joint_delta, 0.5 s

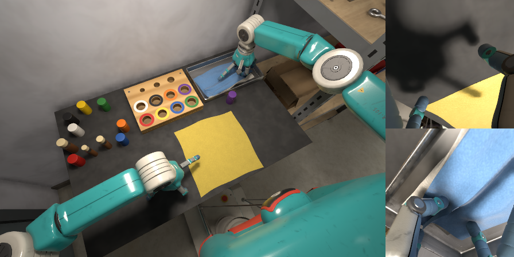R joints 94 18 -120 25 127 -75 16, 639 -210 25, 1 -12 -99, 100 8 0, 39, tips 0 -11 123, 101 0 103, 0 41 123, -61 0 123. L joints 51 63 -55 139 -106 85 100, 311 201 31, 5 -17 -98, 95 30 -1, 89, tips 0 52 123, 101 0 103, 0 -51 124, -98 0 107. Torso joints 398. Base. Camera 209 203 642, 37 -18 -91, -36 -93 4

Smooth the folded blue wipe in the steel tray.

R495498501496498502499501t500499500i499500501m500500500r500500500 L500500500500500500500499t500499500i500500500m500501500r500500499 B500500500
